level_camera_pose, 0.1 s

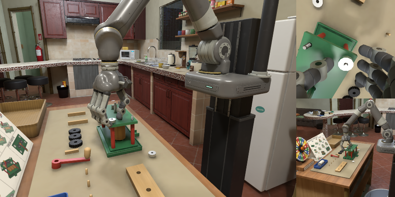R -134 251 653, 0 100 0, -69 0 -73, 44, tips 0 -35 175, 30 32 178, 0 33 178, -30 32 178. Base. Camera 412, 0 26 96, 100 0 0
R467563413500600500431500427044t500500500i500500500m500500500r500500500 B500500500

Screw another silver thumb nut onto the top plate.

R467557413500600500437500422041t500503500i500499500m500498500r500498500
